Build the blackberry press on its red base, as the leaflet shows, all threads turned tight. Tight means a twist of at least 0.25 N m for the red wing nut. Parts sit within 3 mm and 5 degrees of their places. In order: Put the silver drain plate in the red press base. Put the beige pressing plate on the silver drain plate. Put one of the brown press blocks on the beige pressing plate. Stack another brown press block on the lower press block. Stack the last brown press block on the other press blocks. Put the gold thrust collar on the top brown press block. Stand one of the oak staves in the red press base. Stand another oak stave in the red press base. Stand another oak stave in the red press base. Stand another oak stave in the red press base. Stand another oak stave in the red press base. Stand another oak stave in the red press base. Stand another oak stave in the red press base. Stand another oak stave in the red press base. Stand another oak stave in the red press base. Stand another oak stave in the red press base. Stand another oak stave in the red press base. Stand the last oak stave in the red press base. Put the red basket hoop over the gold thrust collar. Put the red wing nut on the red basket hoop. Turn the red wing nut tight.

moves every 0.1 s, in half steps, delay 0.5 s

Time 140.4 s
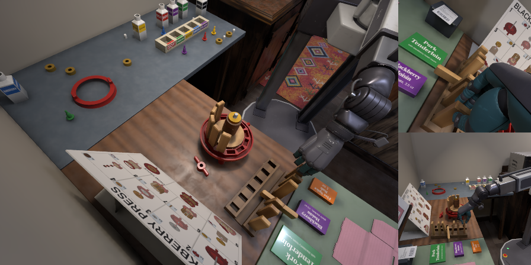C558 R594630303501600499428501430007t515534622i523557622m506556623r491530574l483531565e623576346

hold
hold
hold
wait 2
R499478499
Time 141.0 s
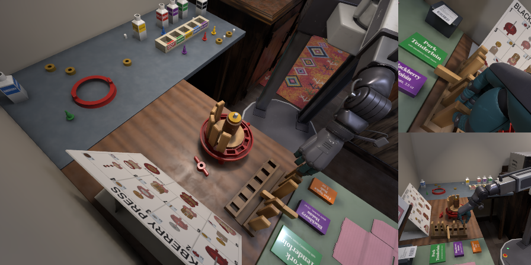C558 R594630303501600499428501430007t515534622i523557622m505556623r492529572l484530563e623576346

R496456499500498500500
R485446505500488500500
R471446509500476500500
R453454514500470500500
R440466519500468500500
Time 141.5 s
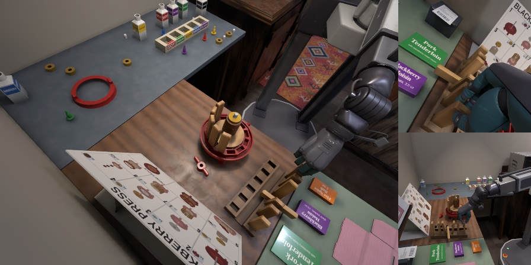C558 R594630303501600500428501430007t515534622i523557622m505556623r492529572l484530563e623576346

R433478521499466501500
R430486521499466501500
R429488522500466500500
R432492522500468500500
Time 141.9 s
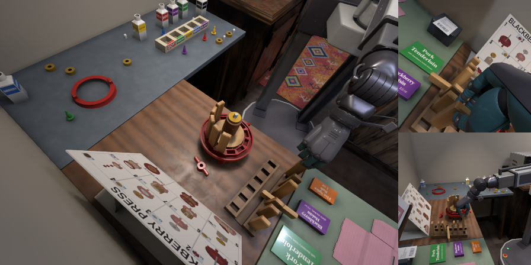C558 R590618305501600500438500422007t515534622i523557622m505556623r492529572l484530563e619567348

R433494521500468500500
R433496521500468500500
R430496521499468501500
R430498521499468501500
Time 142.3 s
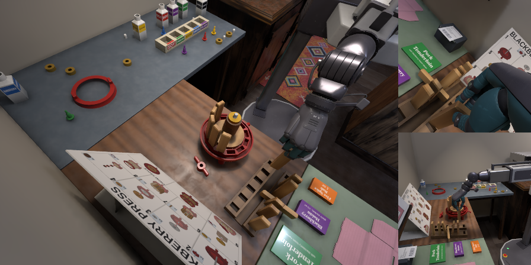C558 R575613309501600499460500409007t515534622i523557622m505556623r492529572l484530563e602563354

R432500522500468500500
R436502520500470500500
R450506514500476500500
R466508507500482500500
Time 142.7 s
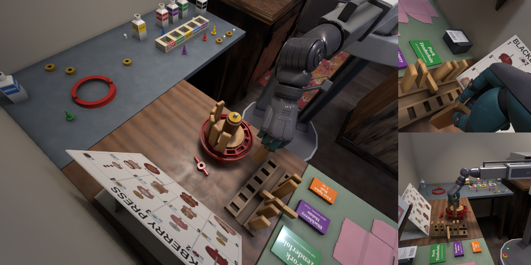C558 R560612314501600499483499401007t515534622i523557622m505556623r492529572l484530563e582562358

R483506504
hold
hold
hold
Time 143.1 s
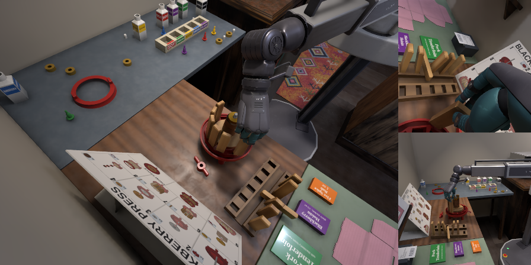C558 R547611318501600498505498400007t515534622i523557622m505556623r492529572l484530563e562562360

R501502501503498500500
R502502504506496500500
R502504504504496498500
R501504501503498500500
R500508500
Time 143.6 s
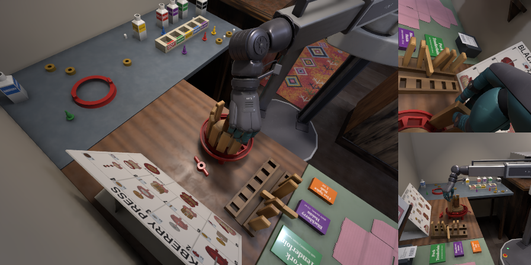C558 R543613320501600498513498401007t515534622i523557622m505556623r492529572l484530563e556563361

R501510499
R500516497
R499522499
R500522500
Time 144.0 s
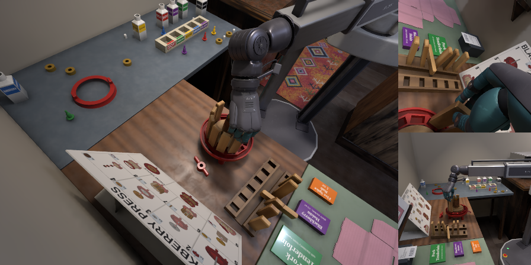C558 R543613321502600500515500401007t515534622i523557622m505556623r492529572l484530563e555563360

R501518499
hold
hold
hold
